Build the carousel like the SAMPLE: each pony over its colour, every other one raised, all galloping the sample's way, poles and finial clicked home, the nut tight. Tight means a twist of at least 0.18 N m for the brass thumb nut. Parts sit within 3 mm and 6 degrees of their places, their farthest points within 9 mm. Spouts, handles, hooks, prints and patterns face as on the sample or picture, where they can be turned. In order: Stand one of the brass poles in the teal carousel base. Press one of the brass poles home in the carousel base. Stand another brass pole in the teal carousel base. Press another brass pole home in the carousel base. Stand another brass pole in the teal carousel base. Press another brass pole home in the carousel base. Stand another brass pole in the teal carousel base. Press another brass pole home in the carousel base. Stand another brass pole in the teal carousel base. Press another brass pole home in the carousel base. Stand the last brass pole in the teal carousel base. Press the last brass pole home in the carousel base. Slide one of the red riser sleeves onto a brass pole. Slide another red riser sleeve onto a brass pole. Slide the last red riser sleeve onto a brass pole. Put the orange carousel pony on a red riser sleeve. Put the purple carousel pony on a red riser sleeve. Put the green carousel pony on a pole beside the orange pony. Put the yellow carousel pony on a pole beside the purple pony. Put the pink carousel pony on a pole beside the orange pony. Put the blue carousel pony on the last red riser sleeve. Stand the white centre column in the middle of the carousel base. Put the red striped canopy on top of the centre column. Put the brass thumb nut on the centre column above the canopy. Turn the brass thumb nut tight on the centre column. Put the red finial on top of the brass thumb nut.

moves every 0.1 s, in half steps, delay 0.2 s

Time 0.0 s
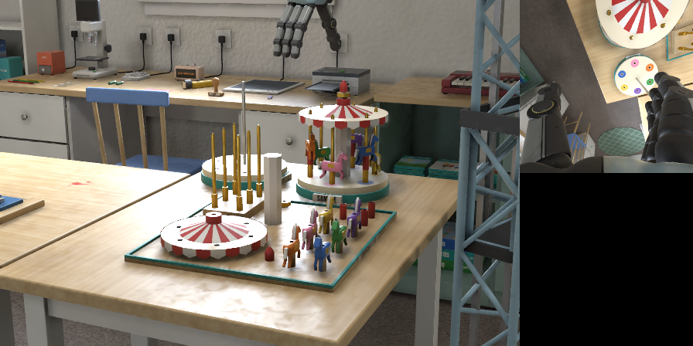C515 R532552785500600501429500429152t500408676i530590678m500590678r470590678e559374758

hold
Ri500503499r500503499
Ri500513494r500513494
Ri500520490r500520490
Ri500528483r500528483
Ri500522485r500522485
Ri500512490r500512490
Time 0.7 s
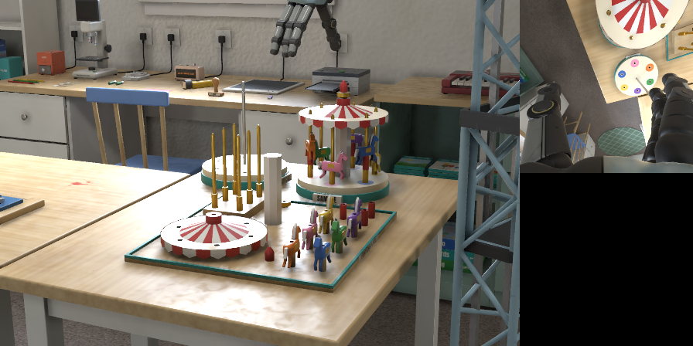C515 R532552785500600501429500429152t500408676i530605671m500590678r470605671e559374758

Ri500506494r500506494
Ri500504496r500504496
Ri500505495
R500498500t500504500m500497500
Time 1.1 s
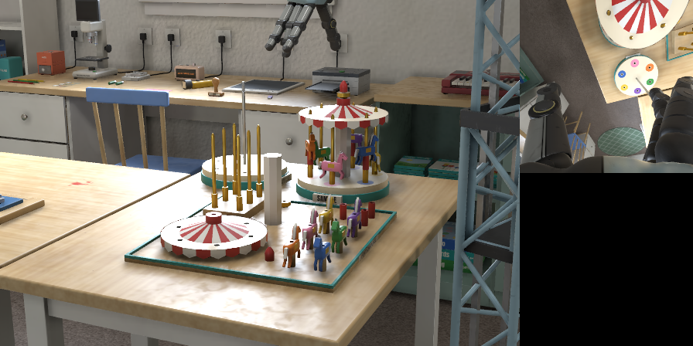C515 R532552785500600501429500429152t500407676i530620661m500590678r470620661e560374758

R500494500t500507500m500493500
R500492500t500510500m500490500r500504496
Rt500511500m500490500
Rt500510499m500490499
Rt500508499m500490499
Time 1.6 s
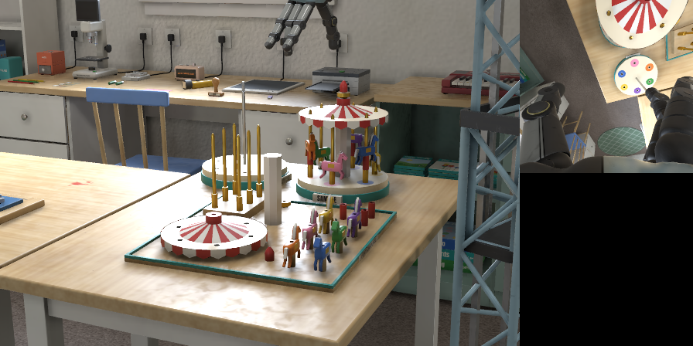C515 R532551785500600501429500429142t500416676i530619662m500581679r470620661e560373758

Rt500506499m500489499
Rt500506500m500489500
Rt500507500m500489500
Rt500508500m500489500 B496500500
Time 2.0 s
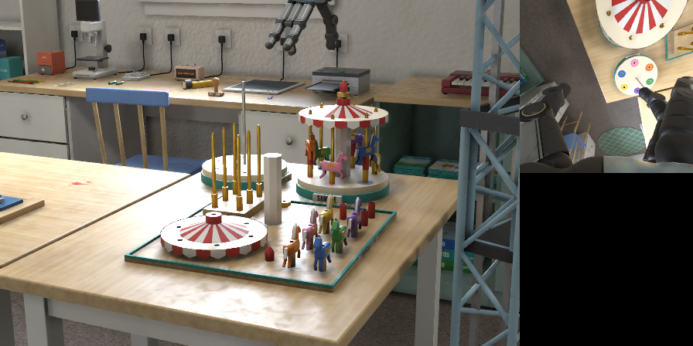C515 R532551785500600501429500429119t500425676i530619662m500568678r470620661e560373758

Rt500508500m500489500 B484500500
Rt500509500m500489500 B468500500
Rt500509500m500488500 B454500500
Rt500509500m500488500 B445500500
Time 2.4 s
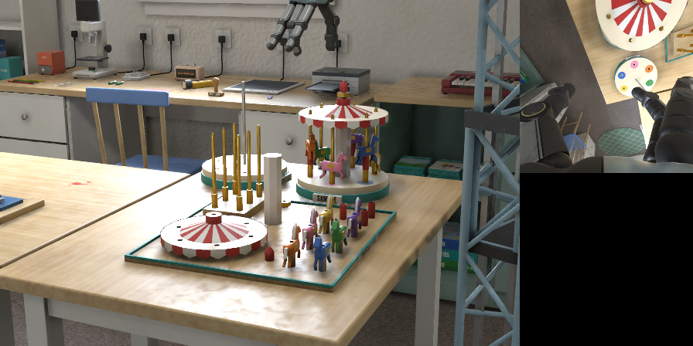C515 R534552783500600500429500429098t500433676i530619662m500555678r470620661e562373757

Rt500509500m500488500 B439500500
Rt500509500m500488500 B439500500
Rt500509500m500488500 B444500500
Rt500509500m500488500 B454500499
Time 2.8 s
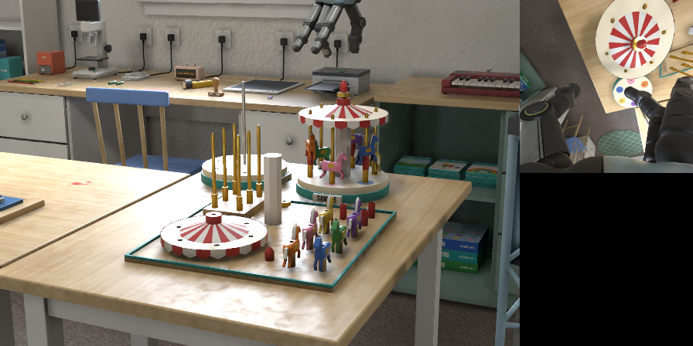C515 R550551766500600500429500429075t500443676i530619662m500541678r470620661e576373742

Rt500510500m500489500 B468500499
Rt500511500m500489500 B484500500
Rt500512500m500496500
Rt500512500m500495500
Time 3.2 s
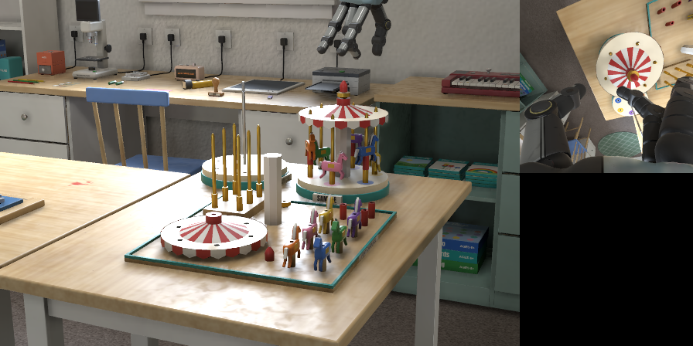C515 R563551754499600501429500429051t500453676i530619662m500527678r470620662e590373728

Rt500512500
Rt500512500
Rt500513500
Rt500508498i500504496m500487496r500504496
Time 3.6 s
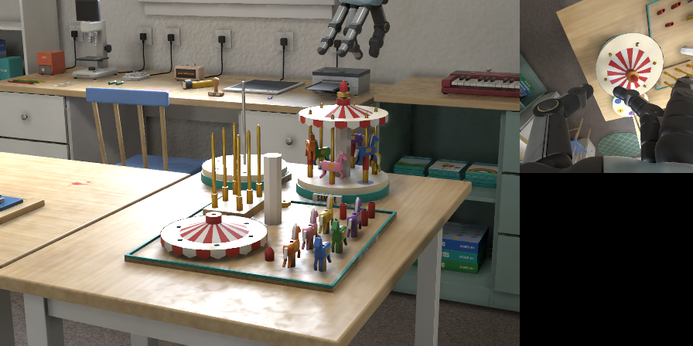C515 R562551754500600501429500429032t500466676i530619662m500522678r470620662e591373727

Rt500501499i500506495m500500501r500505495
Rt500502500m500502501
Rt500502501i500503497
Ri500503497
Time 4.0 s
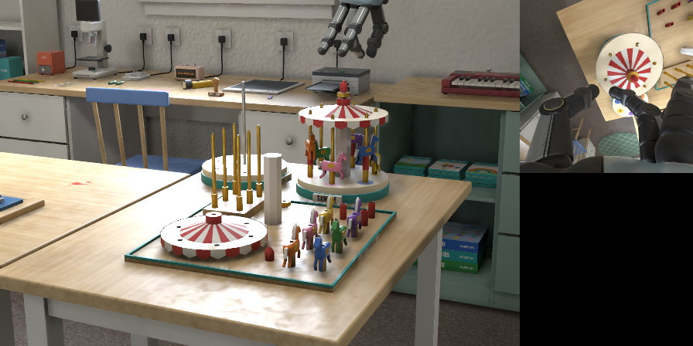C515 R562551754500600501429500429018t500475675i530620661m500516677r470619662e591373727

hold
Ri500505496
hold
Ri500503497e504500498
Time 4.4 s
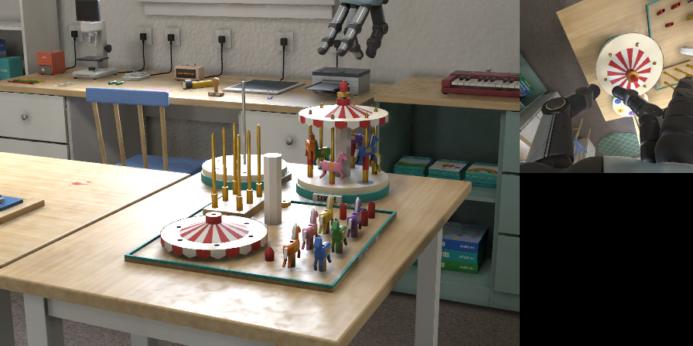C515 R562551754500600501429500429020t500477676i530621660m500520678r470619662e591373727

R500498500
Re506502495
Re508502493
Re508506493
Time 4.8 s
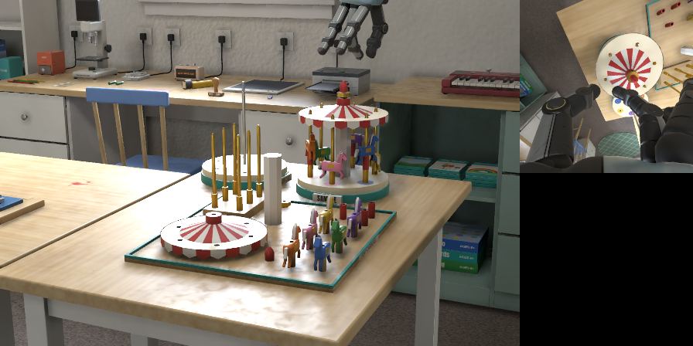C515 R562551754500600501429500429020t500477676i530625657m500520678r470619662e591373727

Re509504491
Re509504491
Re511504491
Re511506491
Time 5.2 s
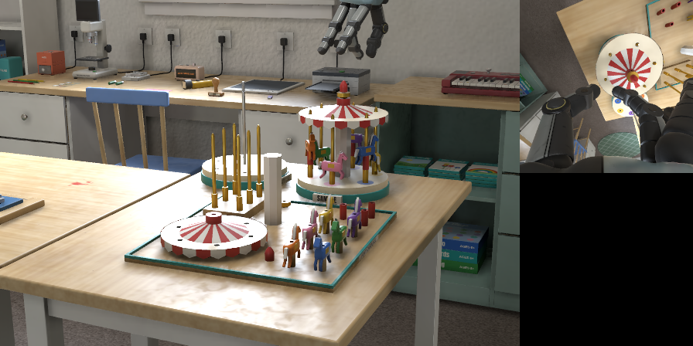C515 R562551754500600501429500429020t500477676i530625657m500520678r470619662e593374725

Re513508489
Re514506488
Re515508486
Re515508486
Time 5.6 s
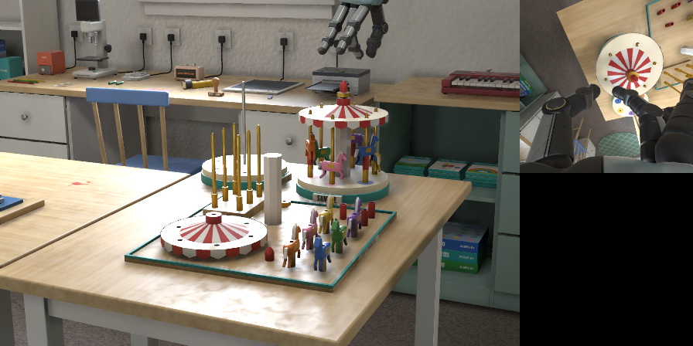C515 R562551754500600501429500429020t500477676i530625657m500520678r470619662e595375723

Re518510486
Re519510484
Re519512481
Re519512481
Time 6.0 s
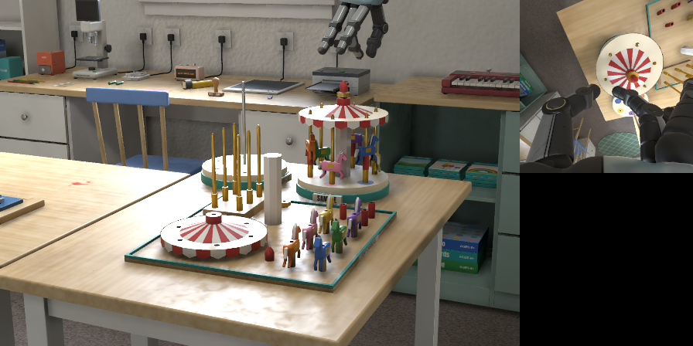C515 R563551754500600501429500429020t500477676i530625657m500520678r470619662e598377721

R499498502e519514481
Re521514481
Re520516480
Re520516480
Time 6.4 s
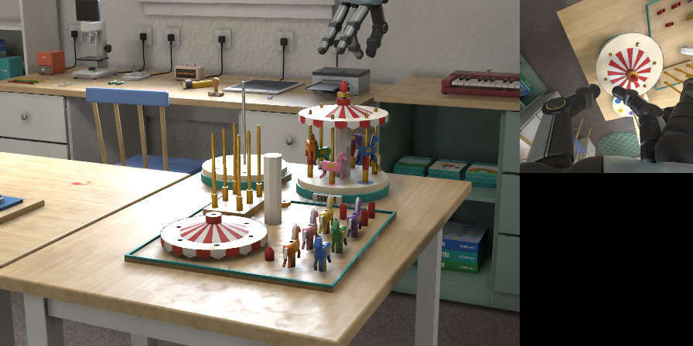C515 R562551754500600501429500429020t500477676i530625657m500520678r470619662e601379717

Re518516479
Re518518479
Re518518479
Re518518479
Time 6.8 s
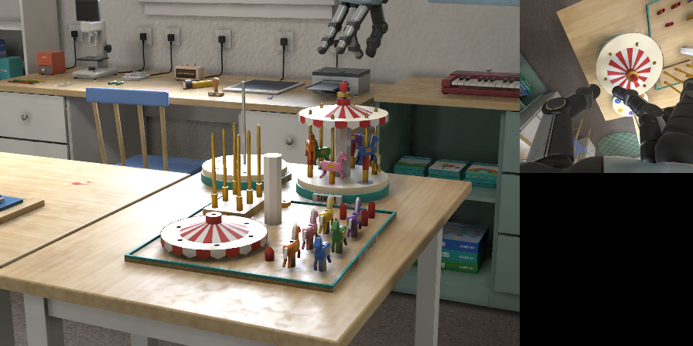C515 R562551754500600501429500429020t500477676i530625657m500520678r470619662e605382712

Re518518479
Re516520477
Re516520477
Re516522477
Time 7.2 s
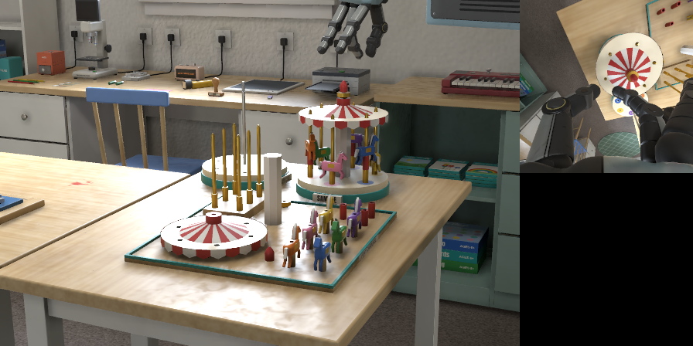C515 R562551754500600501429500429020t500477676i530625657m500520678r470619662e609386708

Re515522476
Re515522476
Re514522478
Re514522478
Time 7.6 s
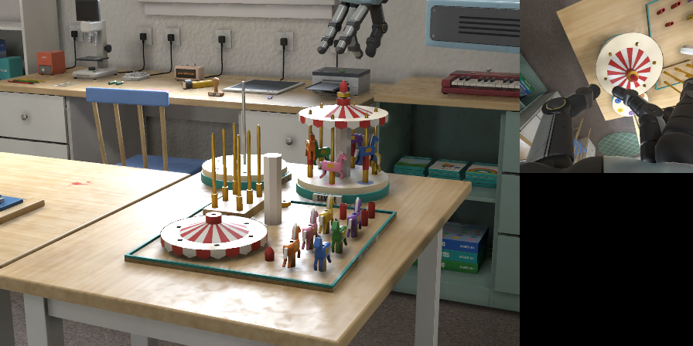C515 R562551754500600501429500429020t500477676i530625657m500520678r470619662e612390703

Re512524477
Re513526475
Re513526475
Re512526477
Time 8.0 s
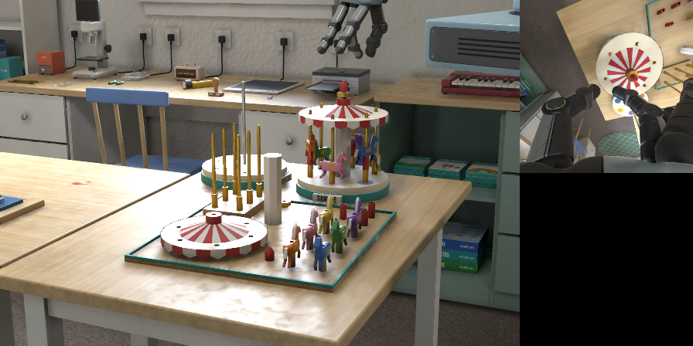C515 R562551754500600501429500429020t500477676i530625657m500520678r470619662e615395698

Re509526477
R500502500e509526477
Re509528477
Re509528477
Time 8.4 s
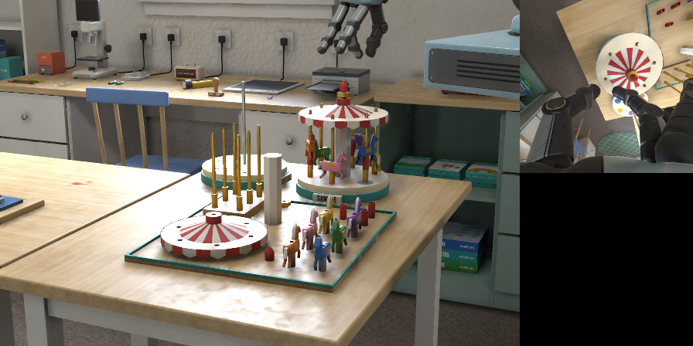C515 R562551754500600501429500429020t500477676i530625657m500520678r470619662e617400693

Re509528477
Re509528477
Re509530477
Re508530476
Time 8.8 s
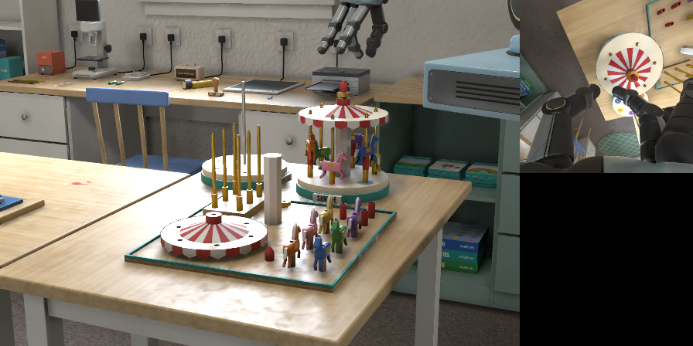C515 R562551754500600501429500429020t500477676i530625657m500520678r470619662e619405688

Re506532478
Re505528479
Re505524484
Re504520488
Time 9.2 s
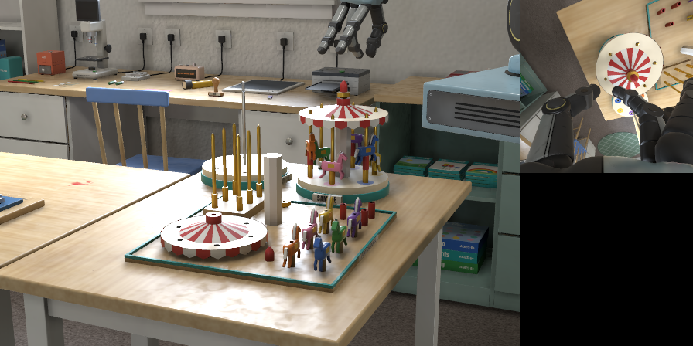C515 R562551754500600501429500429020t500477676i530625657m500520678r470619662e621411683

R500502500e503520490
Re503518490
R500502500e501516491
Re501514491
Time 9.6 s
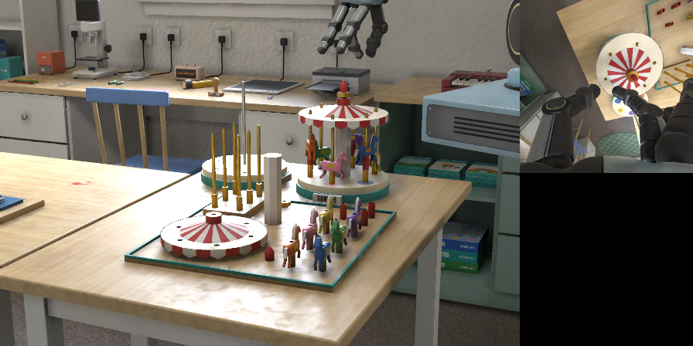C515 R562551754500600501429500429020t500477676i530625657m500520678r470619662e622416680

Re500514493
hold
Re501508496
hold
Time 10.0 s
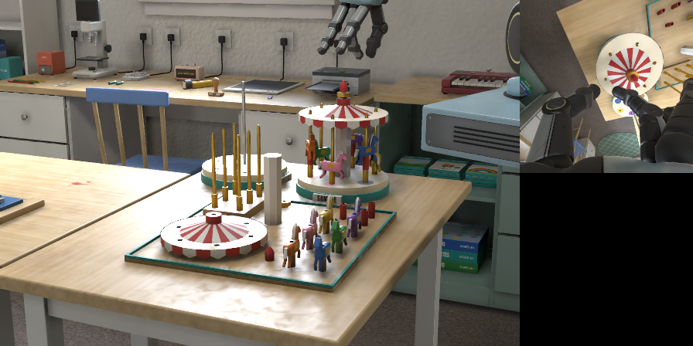C515 R562551754500600501429500429020t500477676i530625657m500520678r470619662e622419678

R500502500
hold
hold
R500500500e502504497
R500498500e502508494
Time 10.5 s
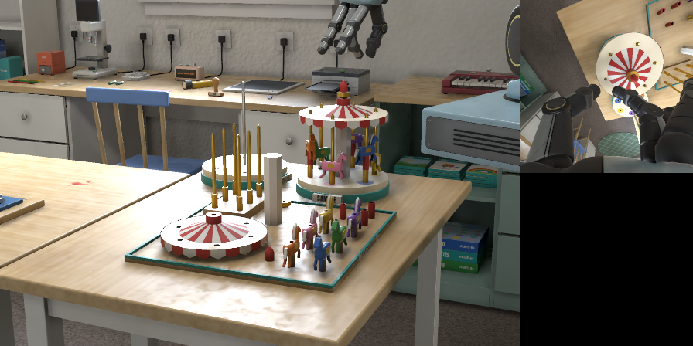C515 R562551754500600501429500429020t500477676i530625657m500520678r470619662e622420677

Re503514490
Re502520487
Re505526484
Re503528482
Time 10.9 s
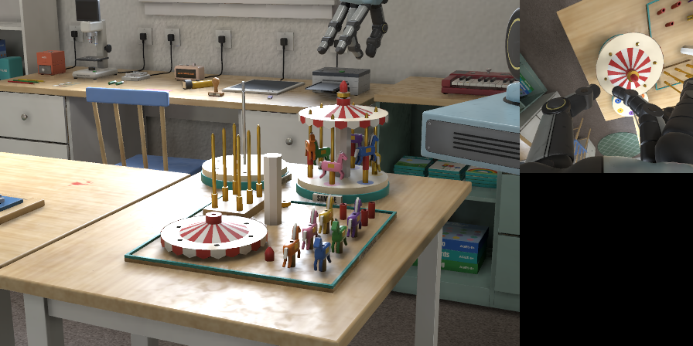C515 R562551754500600501429500429020t500477676i530625657m500520678r470619662e623421676

Re503530482
R500500500e503528485
Re503522490
R500502500
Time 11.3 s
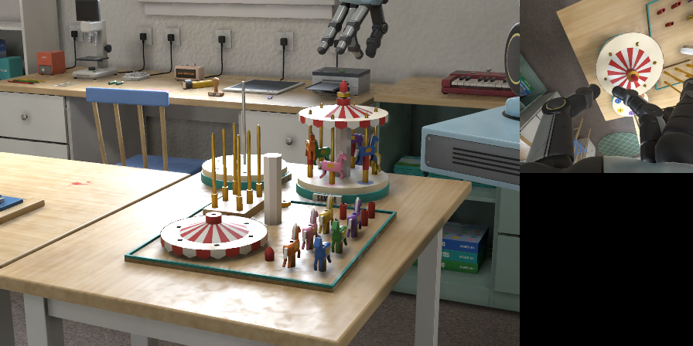C515 R562551754500600501429500429020t500477676i530625657m500520678r470619662e623426672

hold
hold
hold
hold
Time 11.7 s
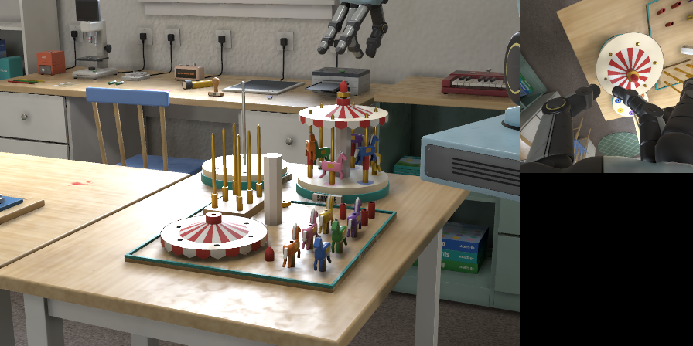C515 R562551754500600501429500429020t500477676i530625657m500520678r470619662e624429671

R492490497
R480482490499502502500
R453488476499504502500
R427504461498506503500
R402520451496508502500
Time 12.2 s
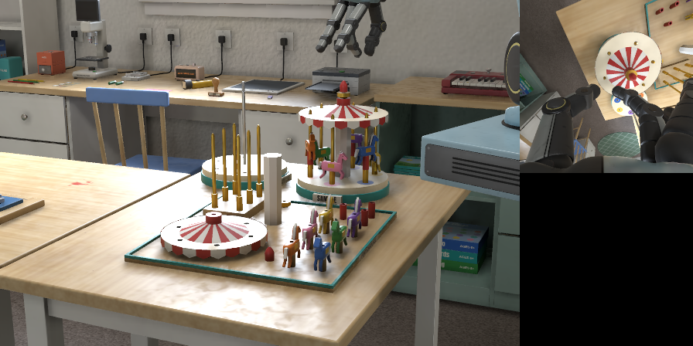C515 R561549753499600500429500430020t500477676i530625657m500520678r470619662e624429670

R393532447495510504500
R390542444496510505500
R391546443496508505500
R392548441496508505500
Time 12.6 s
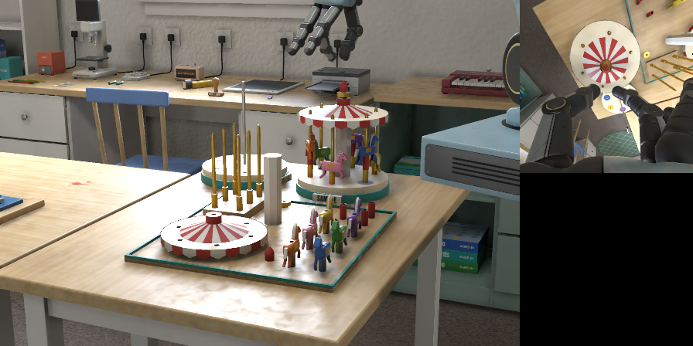C515 R543552744498600498425497434020t500477676i530625657m500520678r470619662e617431673

R391550443496508505500
R391550443496508505500
R391550443498506503500
R392552444499506504500
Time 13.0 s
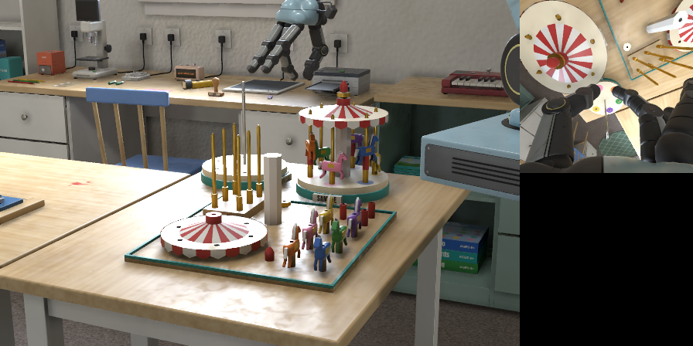C515 R521562732495600496421494439020t500477676i530625657m500520678r470619662e607435679

R394550445499504504500
R405544451499504504500
R419536458
R444526472
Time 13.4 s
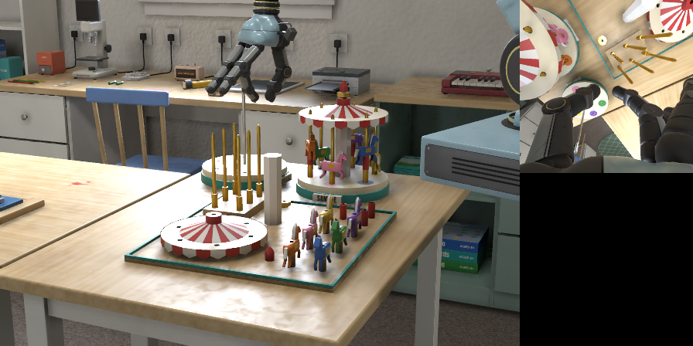C515 R498572720493600495419491442020t500477676i530625657m500520678r470619662e592442684

R464514481
R484506491
hold
hold
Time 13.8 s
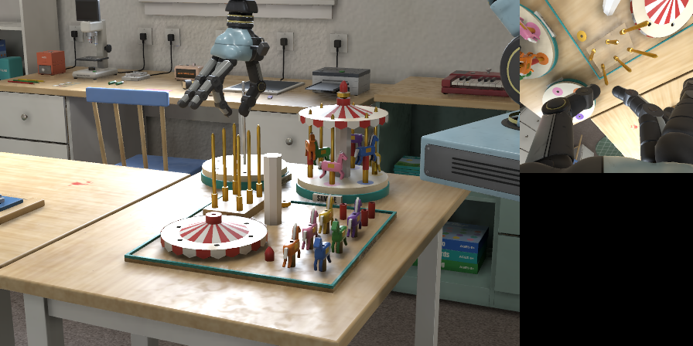C515 R485578714492600495418491443020t500477676i530625657m500520678r470619662e583447685

hold
hold
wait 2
R500516500
R500534500
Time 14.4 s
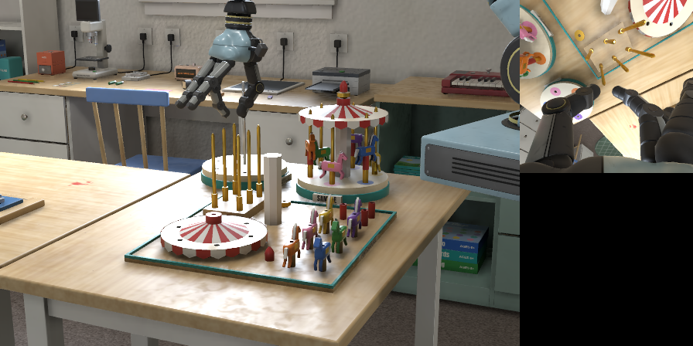C515 R485578713492600495418490443020t500477676i530625657m500520678r470619662e583447685

R502552501
R502556501t500502500m500498500
R502548501t500506500m500495500
R500534500m500495500
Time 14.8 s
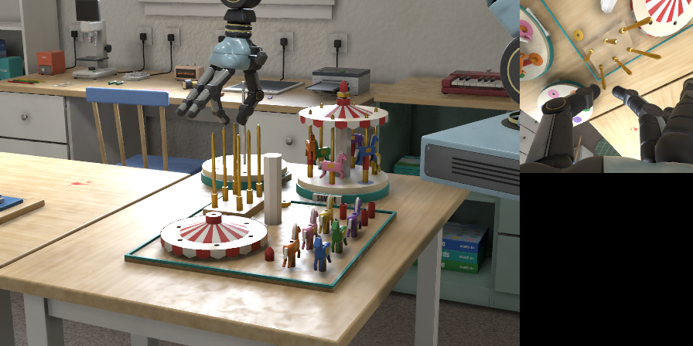C515 R485584713492599494418490443020t500477676i530625657m500520678r470619662e580450687

R500516500t500506500m500495500
Rt500506500m500495500
Rt500505500m500495500
Rt500506500m500494500
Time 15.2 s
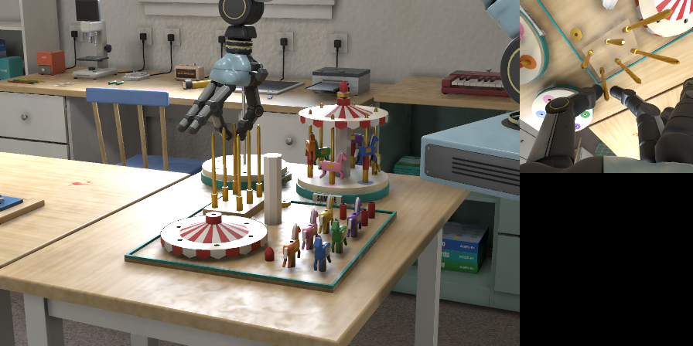C515 R485592713492600494418490443010t500483676i530625657m500516678r470619662e578453689

R500496500t500503499i500499501m500495498r500505495
R500484500t500507496i500494505m500488494r500502498
R499470502t500510494i500493506m500482490r500498502
R491460509t500511494i500493506r500495504
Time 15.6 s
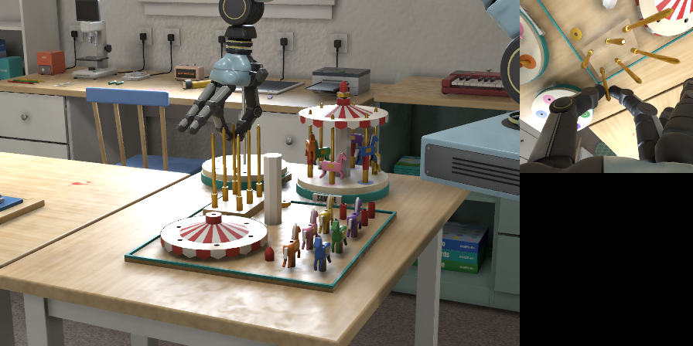C515 R485592714492600495418490443004t500486677i530625657m500514679r470619662e578452689

R482458521t500512495i500492506m500482492r500494504
R467454555i500492506m500483493r500494504
R461450591i500492506r500494504
R463456619i500492505r500492505
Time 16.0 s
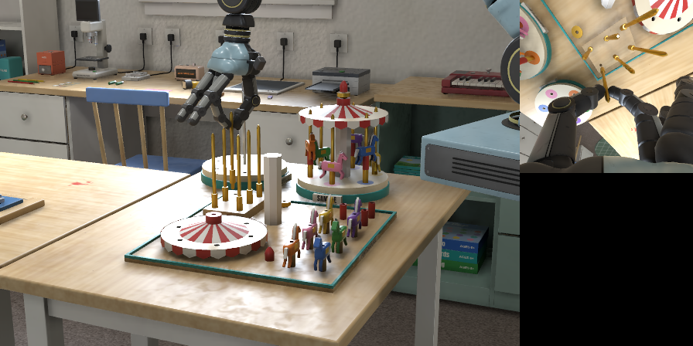C515 R483584715492599495418490443002t500486675i530617664m500512677r470613666e579451688

R470466629i500492505
R478474635i500492505r500494503
R486482638i500492504r500496502
R495490640r500496502
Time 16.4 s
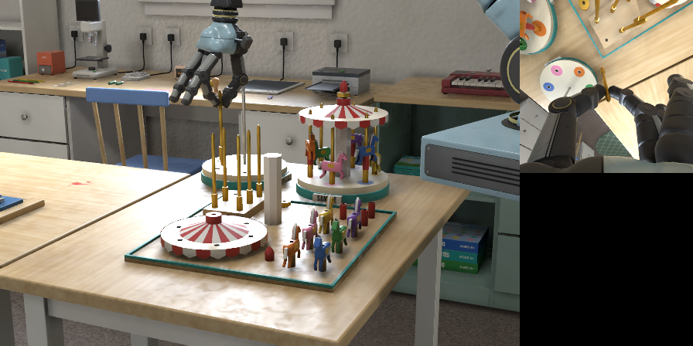C515 R476575737492600494418490443002t500487675i530607670m500512678r470605672e576459696

R503498638i500496502r500495502
R519508637i500496502
R533518631
R550528608r500497501e517558552
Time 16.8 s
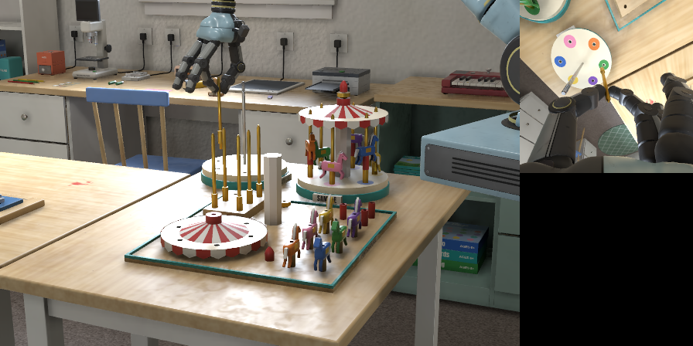C515 R474572765492600494418490443002t500487675i530599674m500512678r470600674e573473708

R558532580
R550528547
R534516522
R517510507500500500500
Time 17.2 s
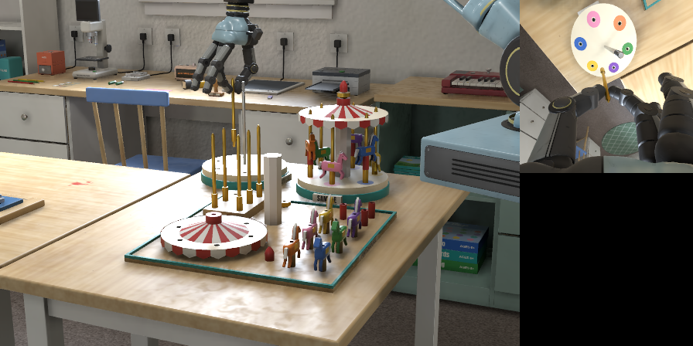C515 R483578788492599494418490443002t500487675i530596676m500512678r470595676e575485719

hold
hold
hold
hold
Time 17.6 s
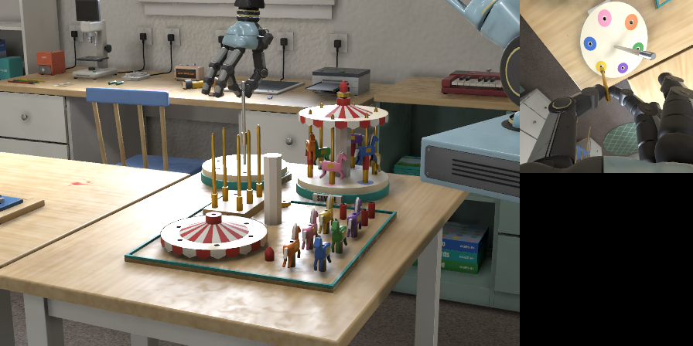C515 R488580791492599494418490443002t500487675i530596676m500512678r470595676e578485721

hold
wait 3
R503508500502500501500
R506514499500500503500
R506516499500500503500
